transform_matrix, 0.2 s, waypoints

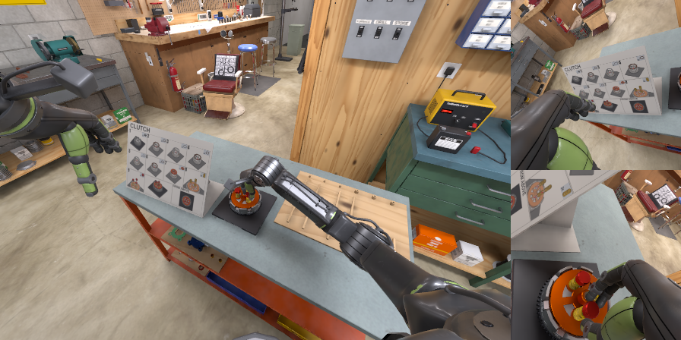R 561 -99 116, -1 -1 -100, 98 20 -1, 22, tips 16 29 124, 25 66 126, 6 66 125, -10 42 56, -22 42 51. L 424 193 426, 0 -1 -100, -100 0 0, 96, tips 15 12 123, 21 -106 124, 4 -106 125, -13 -107 122, -28 -104 102. Base. Camera 105 -18 657, 72 -17 -67, -22 -97 0
right matrix: -0.197 0.980 -0.006 0.561 0.980 0.197 -0.009 -0.099 -0.008 -0.007 -1.000 0.116; gripper: 0.022; thumb: 0.016 0.029 0.124; index: 0.025 0.066 0.126; middle: 0.006 0.066 0.125; ring: -0.010 0.042 0.056; little: -0.022 0.042 0.051
left matrix: 0.000 -1.000 -0.004 0.424 -1.000 0.000 -0.005 0.193 0.005 0.004 -1.000 0.426; gripper: 0.096; thumb: 0.015 0.012 0.123; index: 0.021 -0.106 0.124; middle: 0.004 -0.106 0.125; ring: -0.013 -0.107 0.122; little: -0.028 -0.104 0.102
base: 0.000 0.000 0.000

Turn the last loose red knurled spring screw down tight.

right matrix: -0.607 0.795 -0.002 0.562 0.795 0.607 -0.002 -0.099 -0.001 -0.003 -1.000 0.116; index: 0.024 0.066 0.126
